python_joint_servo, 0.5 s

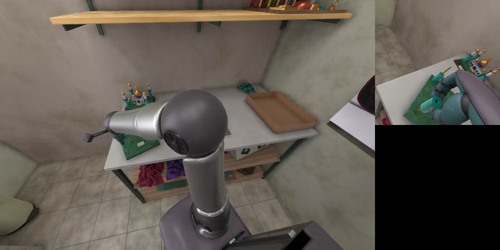R joints -30 13 -3 105 -19 26 31, 516 226 963, 1 3 -100, 98 20 2, 15, tips 15 31 124, 24 61 125, 6 61 125, -10 42 56, -22 42 51. Torso joints 577. Base. Camera 13 116 1466, 62 -34 -71, -47 -88 0
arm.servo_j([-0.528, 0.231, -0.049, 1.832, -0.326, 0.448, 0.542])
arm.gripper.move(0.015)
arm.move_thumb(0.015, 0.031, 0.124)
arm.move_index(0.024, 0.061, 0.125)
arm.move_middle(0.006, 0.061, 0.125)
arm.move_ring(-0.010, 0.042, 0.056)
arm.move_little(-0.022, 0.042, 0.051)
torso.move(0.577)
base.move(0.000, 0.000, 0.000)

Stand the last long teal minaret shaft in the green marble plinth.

arm.servo_j([-0.584, 0.319, -0.114, 1.901, -0.412, 0.296, 0.653])
arm.gripper.move(0.000)
arm.move_thumb(0.016, 0.045, 0.119)
arm.move_index(0.023, 0.054, 0.123)
arm.move_middle(0.005, 0.054, 0.122)
